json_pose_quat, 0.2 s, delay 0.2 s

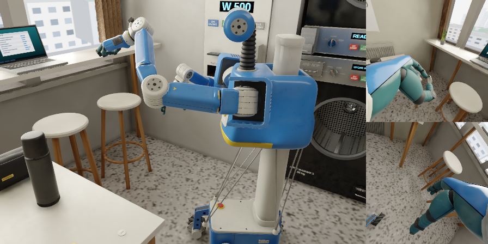R 385 -268 76, -21 0 -98, 98 0 -21, 96, tips 15 -12 123, 21 106 124, 4 106 125. L 672 -82 414, 51 -52 -68, -72 -69 -2, 10, tips 17 -29 107, 18 -64 108, 6 -45 63. Base. Camera 267 1192 679, 4 -91 -42, -100 -4 0
{"right": {"position": [0.385, -0.268, 0.076], "rotation": [0.076, -0.703, -0.703, 0.075], "gripper": 0.096, "thumb": [0.015, -0.012, 0.123], "index": [0.021, 0.106, 0.124], "middle": [0.004, 0.106, 0.125]}, "left": {"position": [0.672, -0.082, 0.414], "rotation": [0.150, 0.842, -0.364, 0.370], "gripper": 0.010, "thumb": [0.017, -0.029, 0.107], "index": [0.018, -0.064, 0.108], "middle": [0.006, -0.045, 0.063]}, "base": [0.000, 0.000, 0.000]}

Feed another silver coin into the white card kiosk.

{"right": {"position": [0.385, -0.267, 0.077]}, "left": {"position": [0.673, -0.106, 0.427], "rotation": [0.159, 0.840, -0.346, 0.387], "gripper": 0.000, "thumb": [0.016, -0.033, 0.105], "index": [0.019, -0.056, 0.105], "middle": [0.006, -0.045, 0.064]}}
